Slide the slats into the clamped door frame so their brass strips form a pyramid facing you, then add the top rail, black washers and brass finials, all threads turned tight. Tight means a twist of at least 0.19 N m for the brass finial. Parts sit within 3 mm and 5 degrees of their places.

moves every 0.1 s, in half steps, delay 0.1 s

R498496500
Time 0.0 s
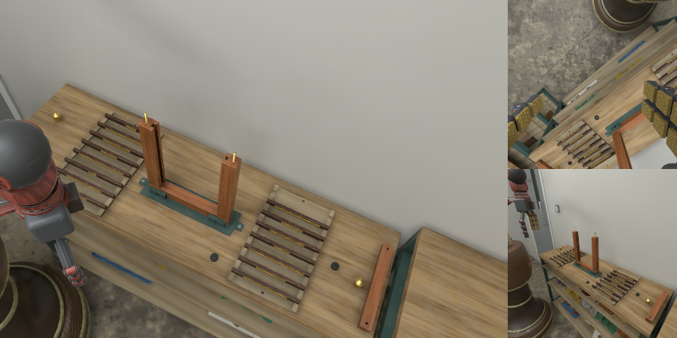C555 R436677325500600500454500589132e343564342

B500498501
B501492505
B503484511
B505476517
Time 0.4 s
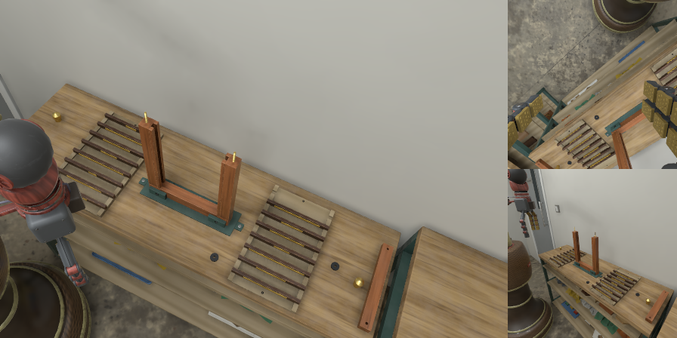C555 R437676325500600500453500588132e343564341

B506468522
R500500496 B508460528
B510453533
B511447537
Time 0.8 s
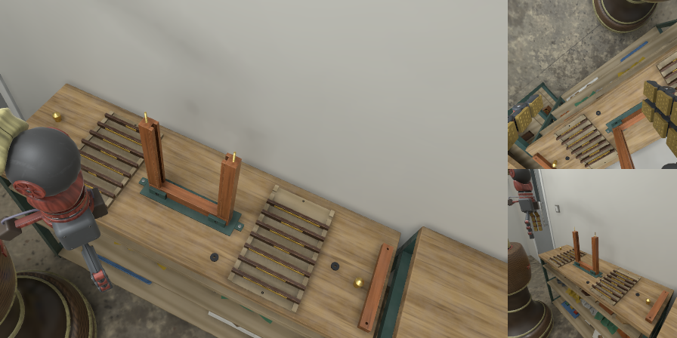C555 R447676323500600500447500585132e352564333

B512442540
B513437544
B515433547
B516429549
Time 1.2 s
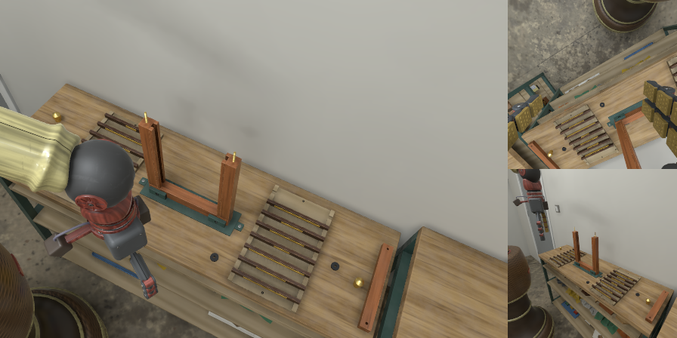C555 R465676320500600500438500578132e367564319

B516427551
B516426552
B516426552
B517426552
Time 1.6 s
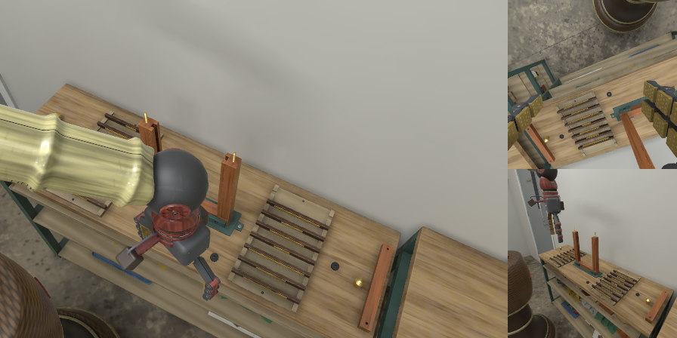C555 R487677319500600500427500569132e390564305

B516427551
B516429549
B514433547
B514437544
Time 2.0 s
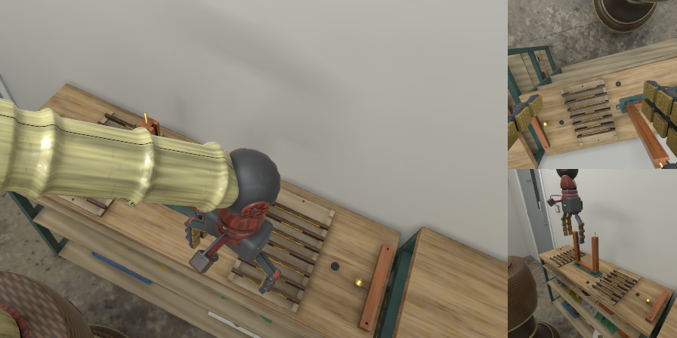C555 R509677321500600500418500558132e415564294

B512442541
B511447537
B509454532
B508460527
